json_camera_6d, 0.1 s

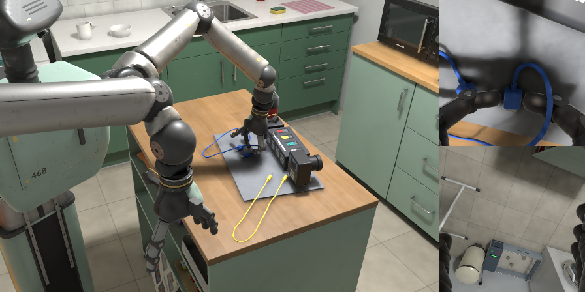R -77 189 851, 0 84 54, 66 -41 63, 126, tips 0 -75 145, 23 74 147, 0 74 147, -23 74 147. L 116 16 1585, -15 85 51, 47 52 -72, 20, tips 0 20 129, 23 -100 131, 0 -18 130, -23 -100 131. Base. Camera 900, 0 -84 -54
{"right": {"position": [-0.077, 0.189, 0.851], "rotation": [-0.756, -0.354, 0.551, 0.655, -0.410, 0.635], "gripper": 0.126, "thumb": [0.000, -0.075, 0.145], "index": [0.023, 0.074, 0.147], "middle": [0.000, 0.074, 0.147], "ring": [-0.023, 0.074, 0.147]}, "left": {"position": [0.116, 0.016, 1.585], "rotation": [0.871, -0.128, 0.475, 0.467, 0.518, -0.716], "gripper": 0.020, "thumb": [0.000, 0.020, 0.129], "index": [0.023, -0.100, 0.131], "middle": [0.000, -0.018, 0.130], "ring": [-0.023, -0.100, 0.131]}, "base": [0.000, 0.000, 0.000]}

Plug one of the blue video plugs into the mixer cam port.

{"right": {"position": [-0.077, 0.189, 0.851], "rotation": [-0.756, -0.352, 0.552, 0.655, -0.411, 0.634], "gripper": 0.126, "thumb": [0.000, -0.075, 0.145], "index": [0.023, 0.074, 0.147], "middle": [0.000, 0.074, 0.147], "ring": [-0.023, 0.074, 0.147]}, "left": {"position": [0.116, 0.025, 1.592], "rotation": [0.871, -0.128, 0.475, 0.467, 0.518, -0.716], "gripper": 0.020, "thumb": [0.000, 0.020, 0.129], "index": [0.023, -0.103, 0.128], "middle": [0.000, -0.018, 0.131], "ring": [-0.023, -0.103, 0.128]}, "base": [0.000, 0.000, 0.000]}
